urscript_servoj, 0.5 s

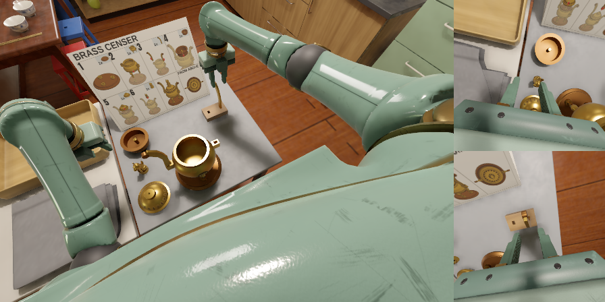R joints 63 21 -54 54 90 -111 -121, 581 -241 160, -1 0 -100, 0 -100 0, 34. L joints 22 -4 -6 109 56 -148 64, 468 193 185, 26 0 -97, 0 -100 0, 38. Torso joints 420. Base. Camera 96 -28 656, 39 -20 -90, -45 -89 0
servoj([1.0975, 0.3728, -0.9380, 0.9483, 1.5644, -1.9416, -2.1044]) # right
rq_move(177) # right
servoj([0.3858, -0.0761, -0.0967, 1.8987, 0.9764, -2.5853, 1.1214]) # left
rq_move(168) # left
set_torso([0.420])
set_base([0.000, 0.000, 0.0000])

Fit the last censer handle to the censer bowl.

servoj([1.0685, 0.3301, -0.9492, 0.8533, 1.4743, -1.8206, -2.2083]) # right
rq_move(197) # right
